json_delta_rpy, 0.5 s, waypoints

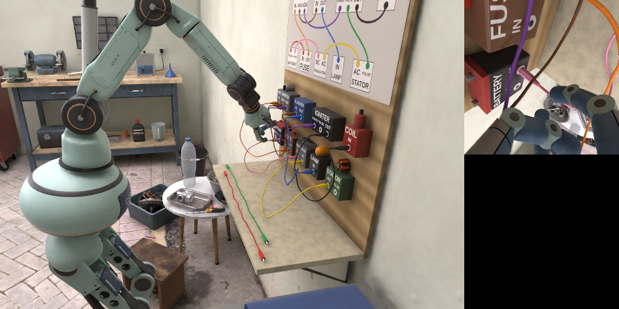R 571 136 156, 44 43 -79, -89 9 -44, 28, tips 0 28 102, 16 10 147, -16 10 146. Base. Camera 329 -1035 547, 9 92 -37, 100 -9 1

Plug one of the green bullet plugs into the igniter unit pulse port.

{"arm": {"position": {"x": -99.9, "y": -6.9, "z": -5.4}, "rotation": {"roll": -6.5, "pitch": 0.5, "yaw": 18.7}, "thumb": {"thumb_x": 0.0, "thumb_y": -0.1, "thumb_z": 0.1}, "index": {"index_x": -0.1, "index_y": -0.1, "index_z": 0.0}, "middle": {"middle_x": 0.1, "middle_y": -0.1, "middle_z": 0.0}}, "base": {"forward": -0.1, "left": 0.0, "turn_left": 0.0}}
